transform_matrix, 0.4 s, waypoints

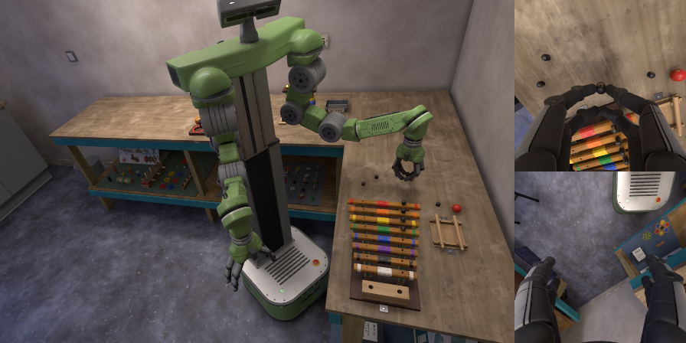R 387 -361 145, 0 0 -100, 0 100 0, 126, tips 18 -74 147, 18 74 147, -18 74 147, -18 -74 147. L 450 339 112, 0 0 -100, 98 22 0, 11, tips 18 14 146, 18 -13 146, -18 -8 144, -18 7 144. Base. Camera 906 -571 955, -68 39 -62, 60 79 -15
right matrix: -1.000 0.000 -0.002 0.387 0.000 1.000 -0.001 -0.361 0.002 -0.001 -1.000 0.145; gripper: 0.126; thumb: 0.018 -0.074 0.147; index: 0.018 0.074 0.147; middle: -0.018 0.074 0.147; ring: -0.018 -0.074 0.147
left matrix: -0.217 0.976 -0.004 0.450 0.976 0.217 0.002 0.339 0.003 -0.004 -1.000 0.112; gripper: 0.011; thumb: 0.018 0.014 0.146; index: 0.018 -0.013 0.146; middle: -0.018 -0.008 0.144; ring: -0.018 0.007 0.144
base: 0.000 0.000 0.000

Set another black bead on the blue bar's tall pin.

right matrix: -1.000 0.000 -0.001 0.387 0.000 1.000 0.000 -0.361 0.001 0.000 -1.000 0.145
left matrix: 0.096 0.995 -0.001 0.520 0.995 -0.096 -0.005 0.210 -0.005 0.000 -1.000 0.112; gripper: 0.000; thumb: 0.018 0.009 0.145; index: 0.018 -0.005 0.143; middle: -0.018 -0.007 0.144
